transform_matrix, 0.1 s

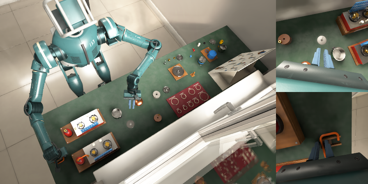R 566 -417 22, 0 0 -100, -1 -100 0, 19. L 528 118 134, 49 -29 -82, -52 -86 -1, 12. Base. Camera 826 -143 1299, -29 28 -92, 52 85 9
right matrix: 1.000 -0.007 0.004 0.566 -0.007 -1.000 0.003 -0.417 0.004 -0.003 -1.000 0.022; gripper: 0.019
left matrix: 0.699 -0.518 0.492 0.528 -0.429 -0.855 -0.291 0.118 0.572 -0.008 -0.821 0.134; gripper: 0.012
base: 0.000 0.000 0.000

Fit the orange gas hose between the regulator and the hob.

right matrix: 1.000 -0.016 0.003 0.566 -0.016 -1.000 0.003 -0.417 0.003 -0.003 -1.000 0.022; gripper: 0.000
